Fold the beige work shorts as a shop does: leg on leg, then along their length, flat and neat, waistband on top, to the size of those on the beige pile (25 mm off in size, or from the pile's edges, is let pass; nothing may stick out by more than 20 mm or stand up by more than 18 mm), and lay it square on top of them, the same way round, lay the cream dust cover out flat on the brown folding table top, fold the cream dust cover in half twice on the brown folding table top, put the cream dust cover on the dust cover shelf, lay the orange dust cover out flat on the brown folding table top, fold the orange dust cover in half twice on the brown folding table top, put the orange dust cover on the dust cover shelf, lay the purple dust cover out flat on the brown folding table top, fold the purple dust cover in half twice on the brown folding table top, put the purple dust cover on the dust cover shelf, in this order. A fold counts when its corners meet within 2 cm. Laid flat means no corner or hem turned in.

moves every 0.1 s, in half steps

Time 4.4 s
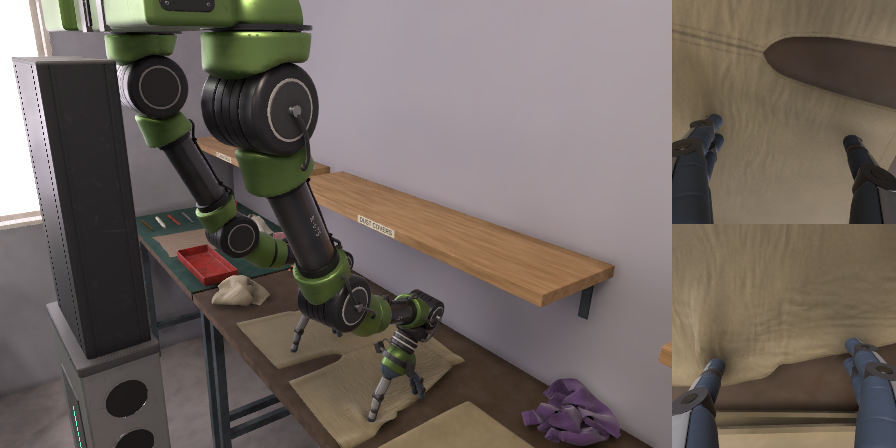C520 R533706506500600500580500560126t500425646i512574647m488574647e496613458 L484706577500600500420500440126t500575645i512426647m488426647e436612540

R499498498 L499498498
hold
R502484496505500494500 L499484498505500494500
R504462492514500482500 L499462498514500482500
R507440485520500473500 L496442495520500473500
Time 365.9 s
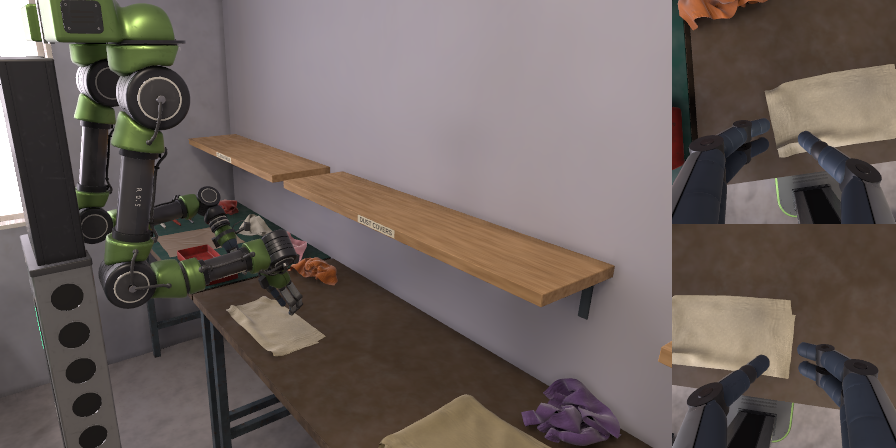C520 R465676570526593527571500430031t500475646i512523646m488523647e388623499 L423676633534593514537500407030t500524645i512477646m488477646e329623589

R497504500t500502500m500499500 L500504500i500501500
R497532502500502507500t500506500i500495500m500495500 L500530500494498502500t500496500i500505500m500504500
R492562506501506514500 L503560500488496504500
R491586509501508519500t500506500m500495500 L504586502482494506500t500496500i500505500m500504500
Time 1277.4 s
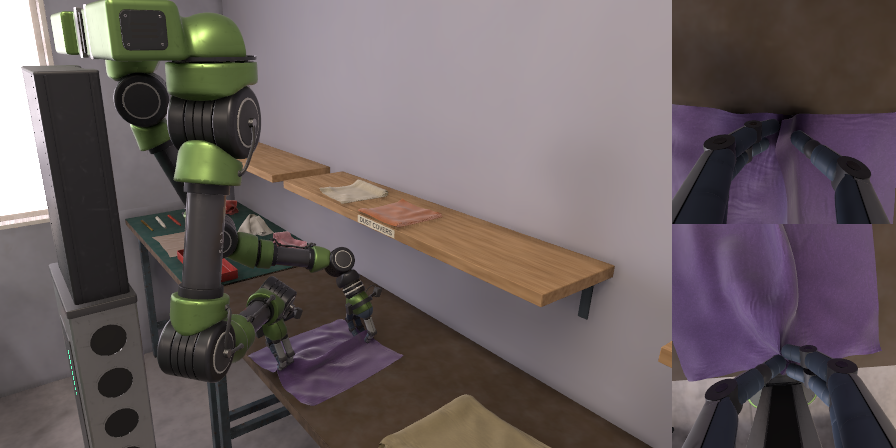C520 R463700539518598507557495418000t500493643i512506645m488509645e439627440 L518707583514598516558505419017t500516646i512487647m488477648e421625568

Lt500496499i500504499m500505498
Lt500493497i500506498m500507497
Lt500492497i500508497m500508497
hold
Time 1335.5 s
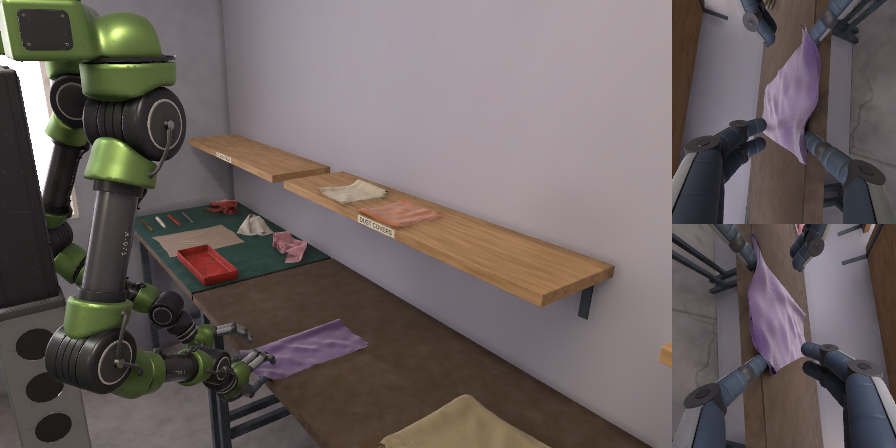C520 R452705536551528581526405517036t500474645i512527646m488527647e401623428 L435704562594529516474595483036t500527645i512474646m488474646e316623557

R505496504t500507498i500495499m500494499 L501496502t500489497i500508498m500508498
R507492507t500514495i500489497m500488497 L504494502t500500502i500502501m500502501
R506492505t500503500i500498500m500498500 L504492502t500495499i500504499m500505499
Rt500495502i500501501m500502501 Lt500488496i500510497m500510497
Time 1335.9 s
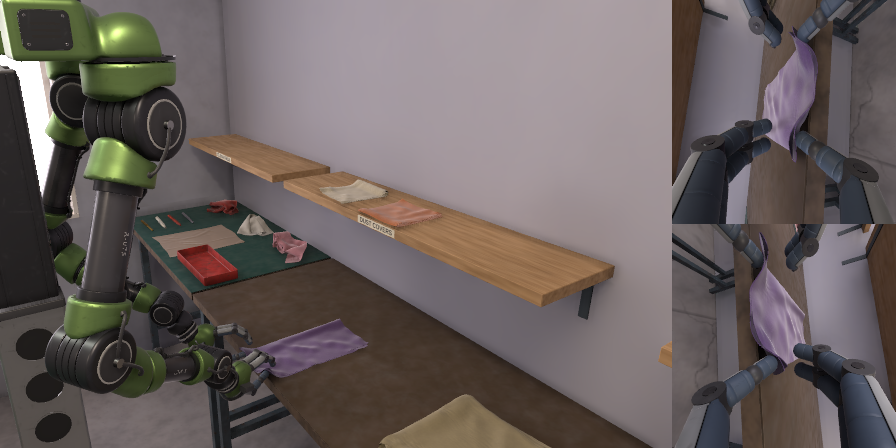C520 R453704537551528581526405517016t500485642i512518645m488517645e400623429 L435704562594529516474595483024t500520645i512479646m488479646e316623557

Rt500492503i500504502 Lt500503501i500499501m500499501
hold
Lm500494502
hold
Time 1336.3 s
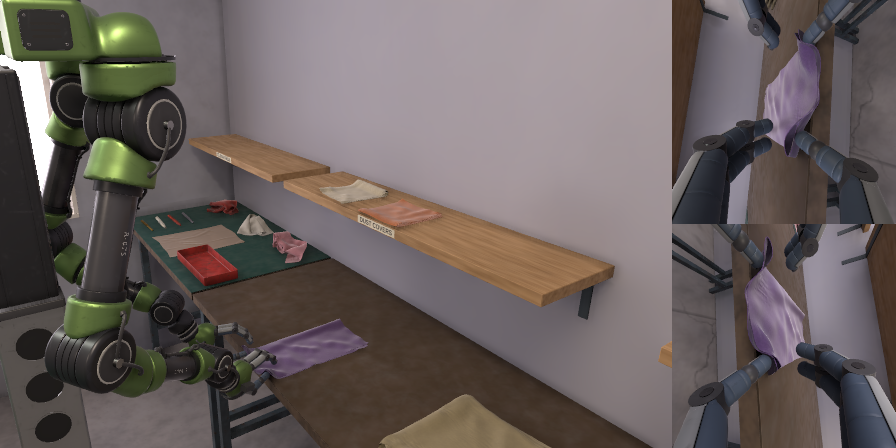C520 R453704537551528581526405517028t500477645i512521647m488522646e400623429 L436703562594529516474595483026t500522645i512479646m488479647e316623557

hold
hold
R503500500493500507500 L501500502496500508500
R503500500489500515500 L502500503489500515500
R504498502485500523500 L504500502484500522500
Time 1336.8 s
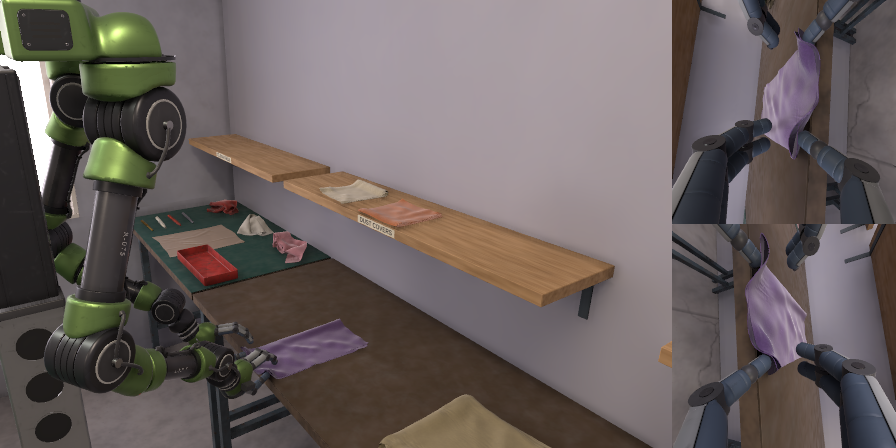C520 R454704537550532580529406519028t500477645i512522647m488522647e399623430 L436704563593532515471594481028t500523646i512478647m488478646e316623556

R502498503484500526500 L504500502483500525500
R504498505483500527500 L506498501482500526500
R504498505483500525500 L506498501483502525500
R502498503489500518500 L504498502487502519500
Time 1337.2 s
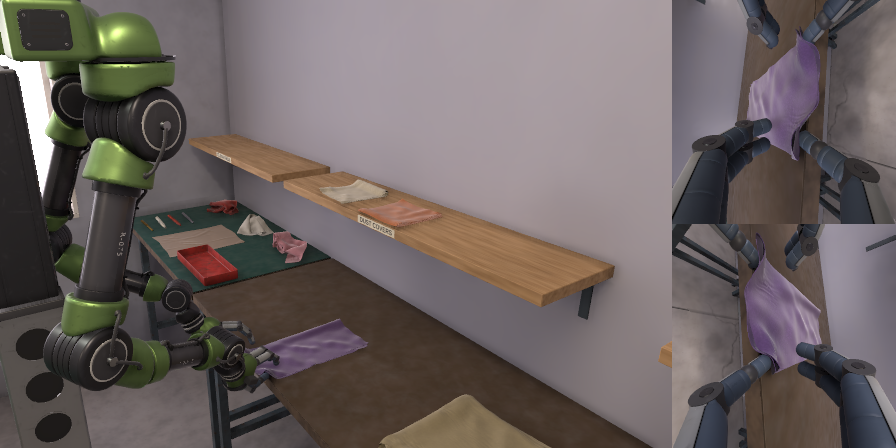C520 R454704537545546577542413527028t500477645i512522647m488522647e397624433 L436704563588546512459587473028t500523646i512478647m488478646e318624552

L503498500
hold
hold
hold
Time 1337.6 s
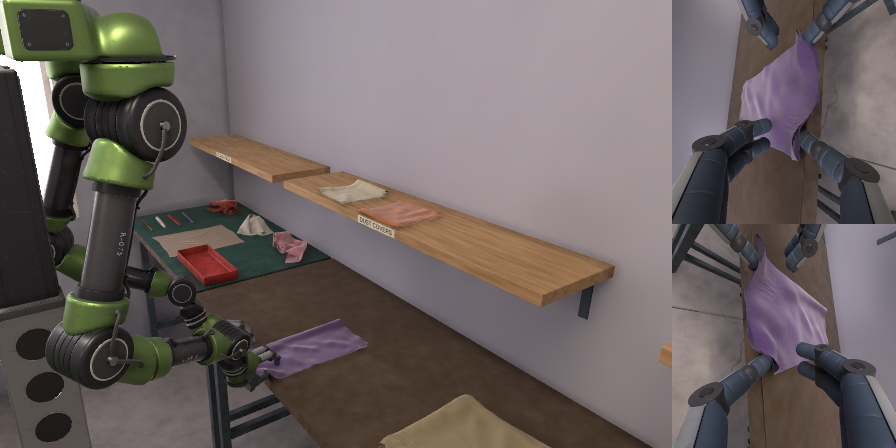C520 R454704537543550575546416529028t500477645i512522647m488522647e397624434 L437704563586550509454584470028t500523646i512478647m488478646e320624551

R500500500
Rt500504500i500496500m500496500 Lt500496500i500504500m500504500
R498506497t500505500i500495500m500495500 L496506498t500495500i500505500m500505500
R494510495i500495500m500495500 L492512496t500495500i500505500
R491516494t500505500i500495500m500495500 L491516494t500495500i500505500m500505500
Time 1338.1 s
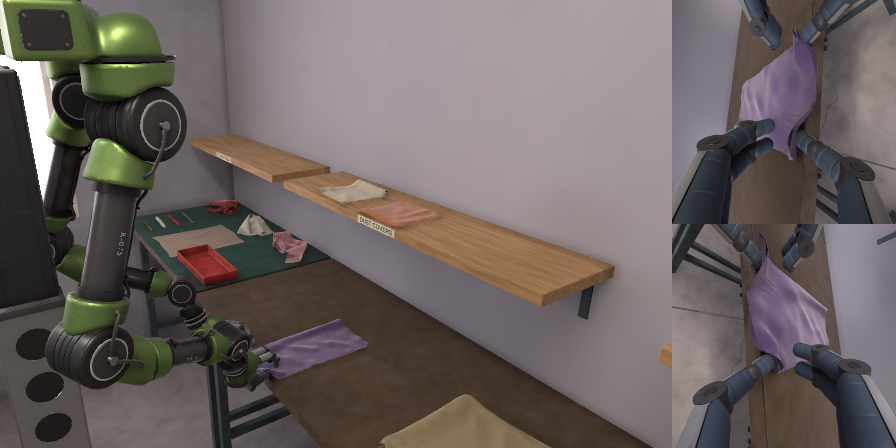C520 R454705537543550575546416529020t500481645i512517647m488518647e397624434 L436705563586550509454584470019t500519646i512482647m488482647e320624552

R490516493t500505500i500495500m500495500 L490516493t500495500i500505500m500505500
Rt500505500i500495500m500495500 Lt500495500i500505500m500505500
R495506496t500505500i500495500m500495500 Lt500495500i500505500m500505500
Rt500505500i500495500m500495500 L497502500t500495500i500505500m500505500
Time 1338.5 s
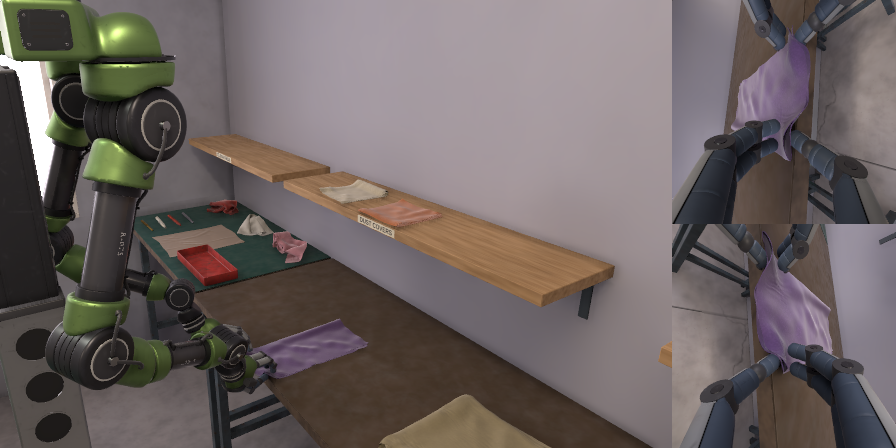C520 R453707536543550575546416529008t500487645i512512647m488512647e398624434 L435707562586550509454584470008t500513646i512488647m488488647e319624552

Rt500505500i500495500m500495500 Lt500495500i500505500m500505500
Rt500505500i500494500m500495500 Lt500495500i500506500m500505500
R500500500t500505500i500494500m500495500 Lt500495500i500506500m500505500
Rt500505500i500494500m500494500 Lt500494500i500506500m500506500
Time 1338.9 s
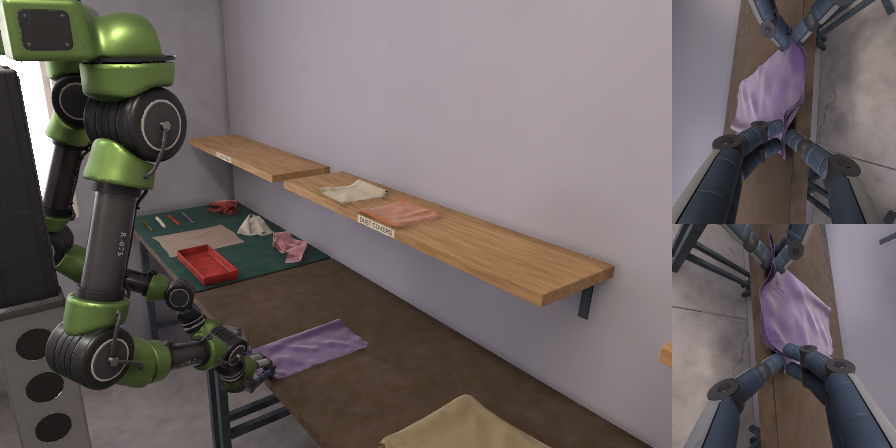C520 R452707536543550575546416529000t500491646i512507648m488508647e398624434 L435707562586550509454584470000t500509646i512493648m488491647e319624552

Rt500502499i500493499m500493499 Lt500498499i500507499m500507499
Rm500492499 L500500500m500508498
Rt500512494i500489495m500490495 Lt500487494i500511495m500510495
Rt500522490i500484492m500485492 Lt500477489i500516492m500515492
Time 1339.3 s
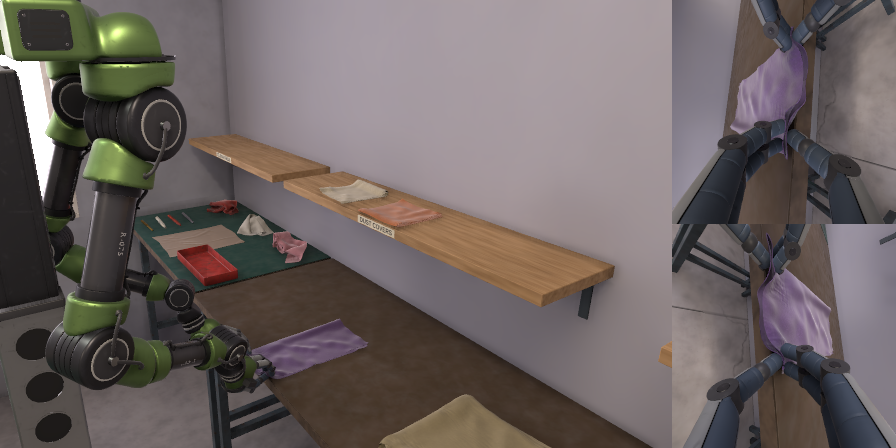C520 R452707536543550575546416529000t500490646i512505648m488506648e398624434 L435707562586550509454584470000t500511647i512495648m488493648e319624552

Rt500528484i500479488m500480488 Lt500470484i500521488m500520489
Rt500527485
hold
Rt500523487i500480489m500482490
Lt500472484
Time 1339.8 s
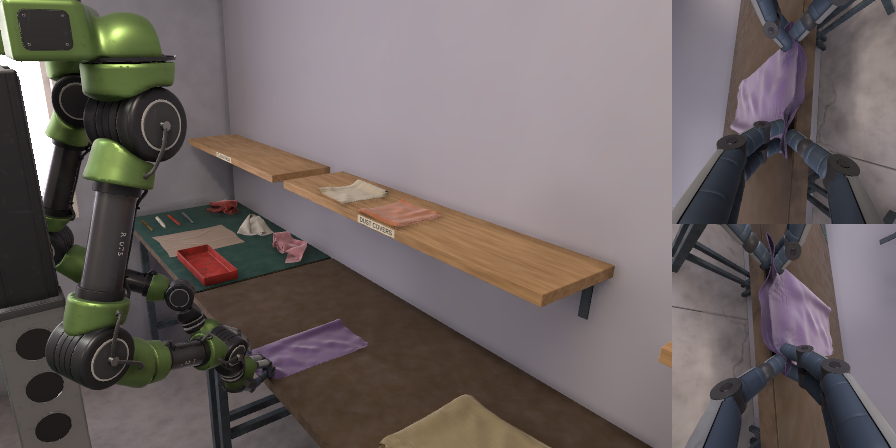C520 R453707536543550575546416529000t500494645i512504648m488504647e398624434 L435707562586550509454584470000t500510647i512494648m488493648e319624552

R499498498 L499498498
R494492495500500497500 L495492496502500496500
R489484491502500496500 L490484493504500495500
R483478487504500495500 L484478492504500492500
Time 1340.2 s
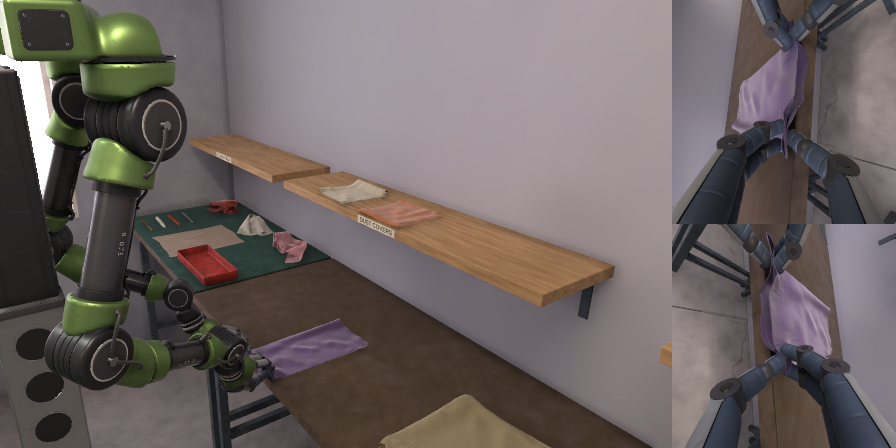C520 R452706536543549575545416529000t500494645i512504648m488504647e398624432 L434706562586549510455584471000t500510647i512494648m488493648e318624552

R481476484505500494500 L482476489504500492500
R474474482504500492500 L477474485505500494500
R469472478 L470472480504500495500
R464470474504500495500 L466470477504500495500
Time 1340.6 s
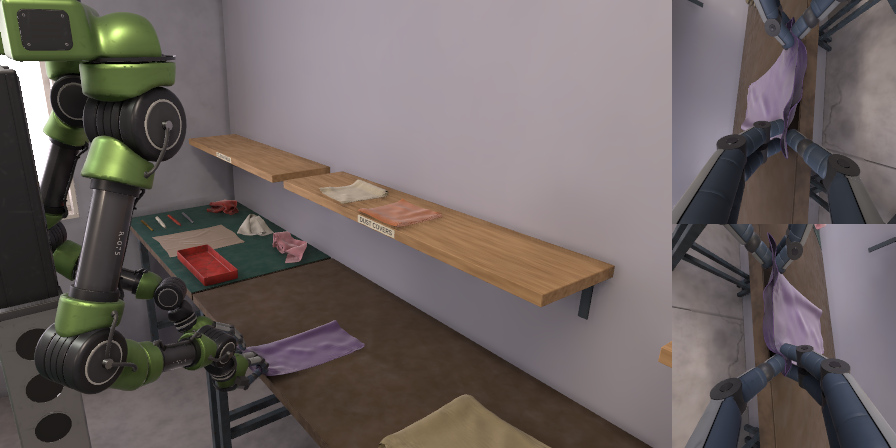C520 R448702533545546576542413528000t500494645i512504648m488504647e398621426 L431702559588546511458587473000t500510647i512494648m488493648e313621555

R462470475 L462470475
R461470474505500496500 L462468475502500496500
R461470474 L461470477502500496500
R462472475 L464474477
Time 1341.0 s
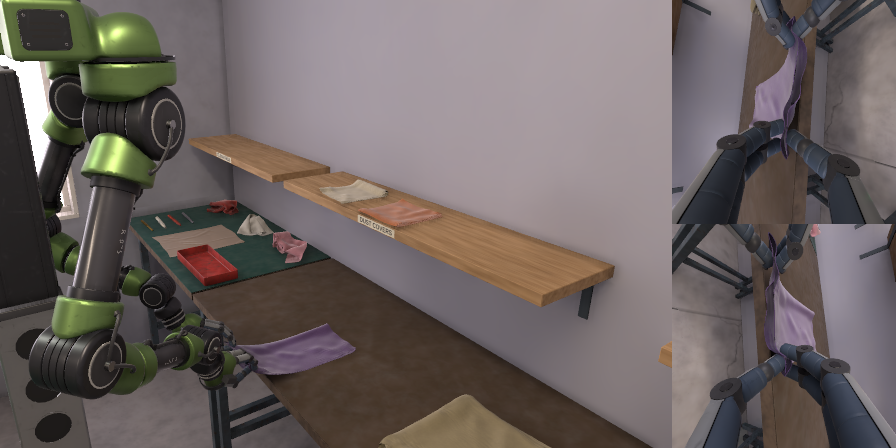C520 R442697529546544577540412526000t500494645i512504648m488504647e402617417 L425697556589544512460588474000t500510647i512494648m488493648e306618562

R466478477500498500500 L466478477500500500500
R468482479 L470480480
R470482480498500501500 L470482480
R469482478498500501500 L470484480498500501500
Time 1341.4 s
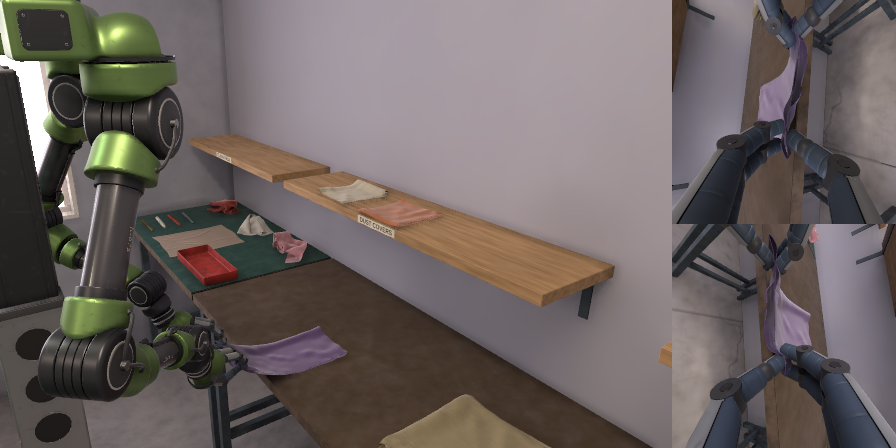C520 R437694526546544577540412526000t500494645i512504648m488504647e409614411 L420694552589544512460588474000t500510647i512494648m488493648e304615571

R470482480498500501500 L472484481497500502500
R470482480500500503500 L472484481
R472484481500500503500 L472484481498500504500
R478486486 L479488485
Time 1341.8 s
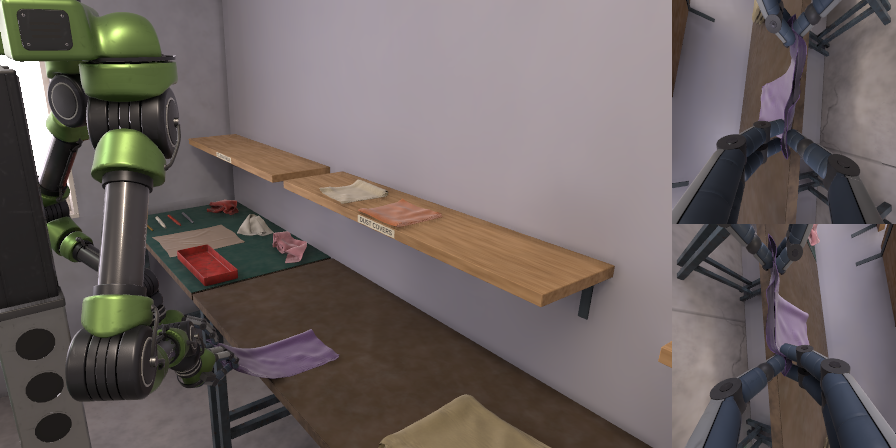C520 R432691522545545577541413527000t500494645i512504648m488504647e420612408 L415691549588545511459587473000t500510647i512494648m488493648e304612582

R489494491498500501500 L488492494
hold
hold
hold
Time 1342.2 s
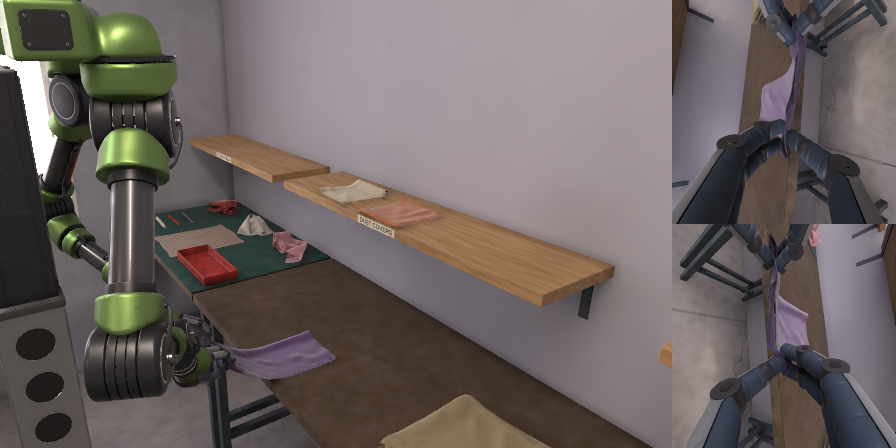C520 R431691521545546577542413527000t500494645i512504648m488504647e425611407 L414690548588546511458586472000t500510647i512494648m488493648e305612585

hold
hold
L500500500
hold
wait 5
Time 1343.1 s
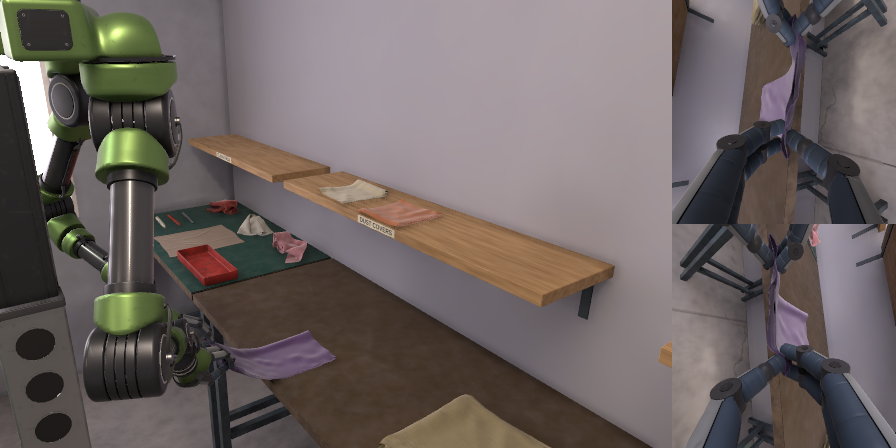C520 R431690521545546577542413527000t500494645i512504648m488504647e424611407 L414690548588546511458586472000t500510647i512494648m488493648e305611585

R492498496 L495498496
R486496491498500501500 L489496491
R481496487 L483496487
R481496487 L481496487498500501500
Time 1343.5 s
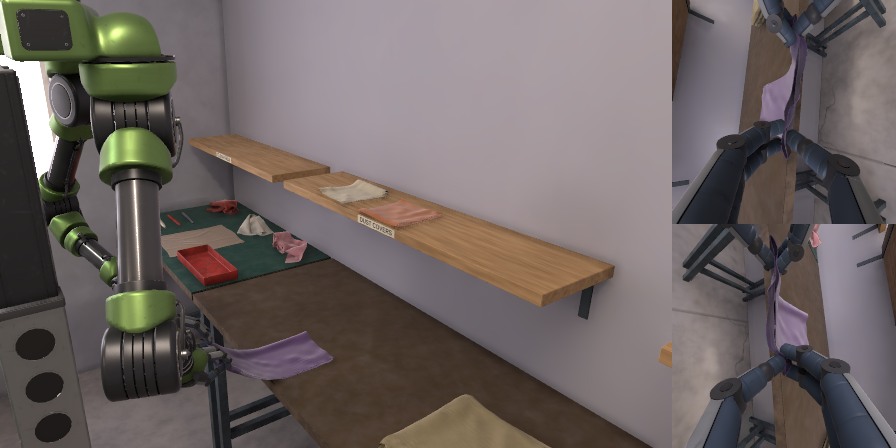C520 R429690520545547576542414528000t500494645i512504648m488504647e430611407 L412690547588546511458586472000t500510647i512494648m488493648e307611590

R479496485500500503500 L481496487
R483492487498500504500 L482494489498500504500
R496482495495500506500 L495484496496500508500
R511468505491500511500 L506472505492500513500
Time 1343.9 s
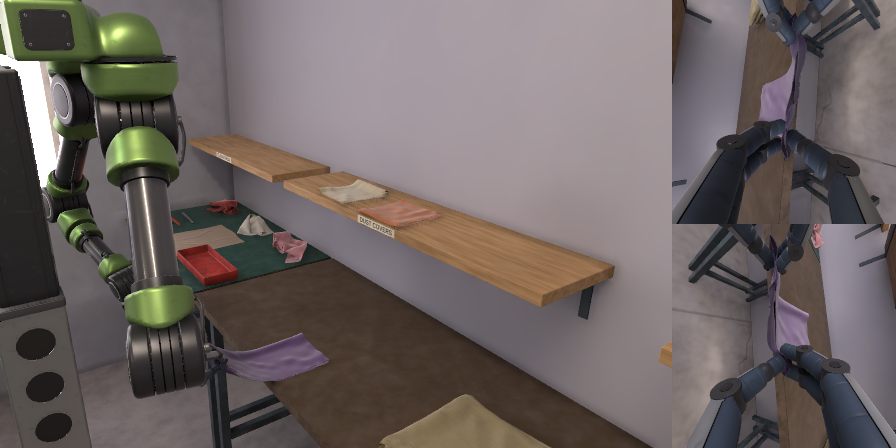C520 R427689519544549575544415529000t500494645i512504648m488504647e437610408 L410689546587549510456585471000t500510647i512494648m488493648e310610596

R522458514487500517500 L519460513489500518500
R528452519486500522500 L526454516486500522500
R533450525484500526500 L533448518483500525500
R541448532482500530500 L542446524480500530500
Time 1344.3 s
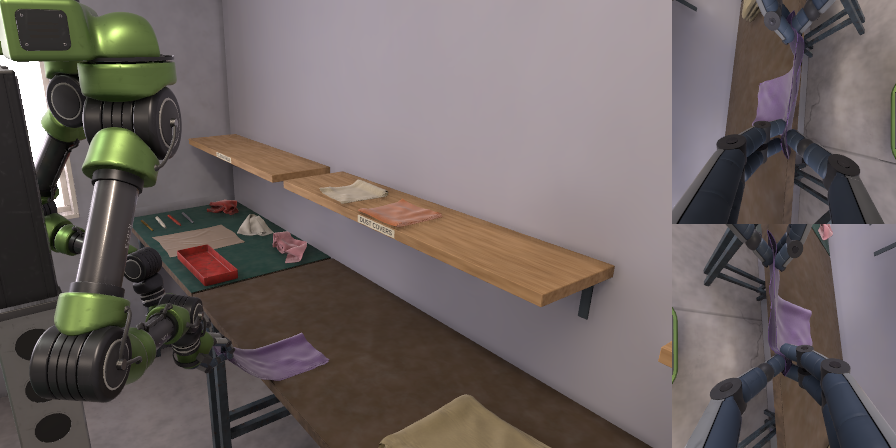C520 R431682521538560570554424536000t500495645i512505648m488504647e410610406 L414682548580560507446576465000t500510647i512494648m488493648e299611574

R550448538480498534500 L552446531476502532500
R557450541480498534500 L559448537476502532500
R561454540480498534500 L563452539476502532500
R564460540481498531500 L562460541478500531500
